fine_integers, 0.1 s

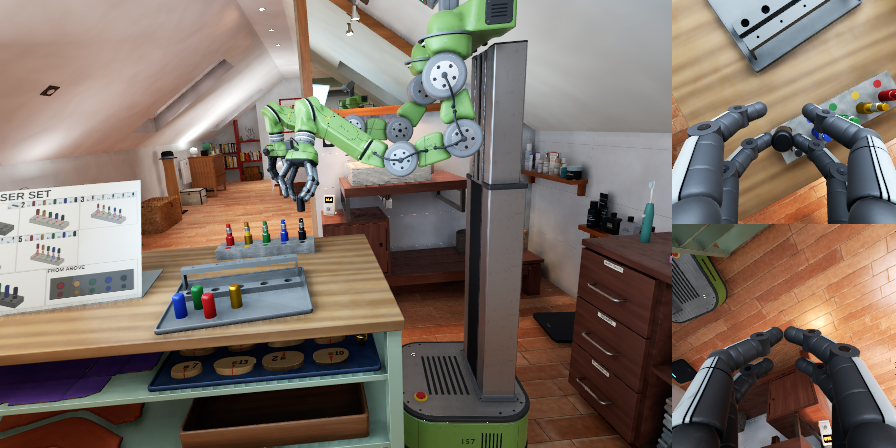R 646 -199 175, -1 -11 -99, 94 -33 3, 0, tips 18 -8 146, 18 8 147, -18 20 147, -18 -20 147. L 501 234 183, 15 38 -91, 94 -35 1, 34, tips 18 25 147, 18 -25 147, -18 -18 148, -18 16 148. Base. Camera 284 1288 369, 10 -96 -25, -99 -9 -7
64567,-19873,17508,24990,17610,-1028,15,1842,-804,14626,1842,810,14657,-1842,1971,14696,-1842,-1972,14679,50077,23446,18271,-23531,-16317,-5113,3391,1839,2510,14699,1842,-2481,14707,-1842,-1842,14830,-1842,1644,14772,0,0,0

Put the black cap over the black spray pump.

64564,-19872,17513,24986,17609,-1025,11,1842,-793,14622,1842,803,14661,-1842,2015,14753,-1842,-1988,14673,50266,20034,17855,-24134,-15588,-5213,3384,1839,2576,14701,1842,-2473,14713,-1842,-890,14558,-1842,750,14547,7,-19,-1
